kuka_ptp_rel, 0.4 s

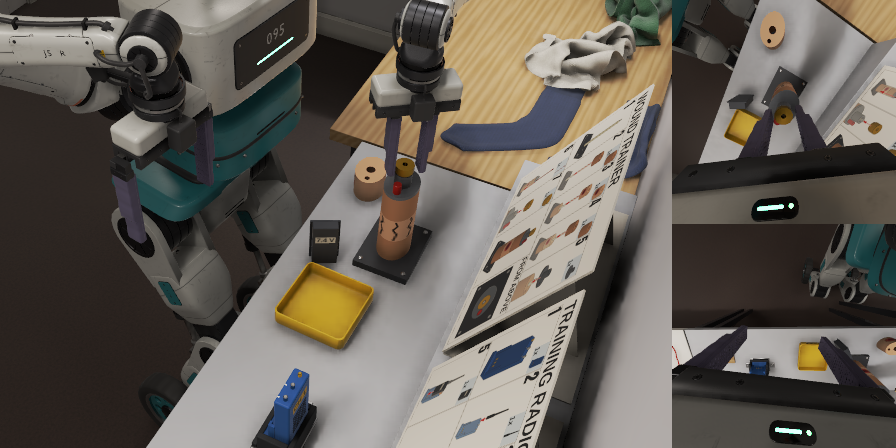R joints 29 128 1 123 137 -97 26, 246 -365 270, 0 0 -100, 0 100 0, 128. L joints 108 5 -84 79 -73 101 -147, 432 -31 204, 0 0 -100, 69 72 0, 40. Torso joints 327. Base. Camera 855 -932 1071, -36 60 -72, 83 56 5

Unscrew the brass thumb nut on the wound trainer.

R: PTP_REL {A1 -0.05, A2 0.03, A3 0.06, A4 0.00, A5 0.03, A6 0.02, A7 0.02}
L: PTP_REL {A1 -0.12, A2 0.10, A3 0.11, A4 -0.01, A5 0.02, A6 -0.04, A7 -0.55}
L: GRIP(0.0)
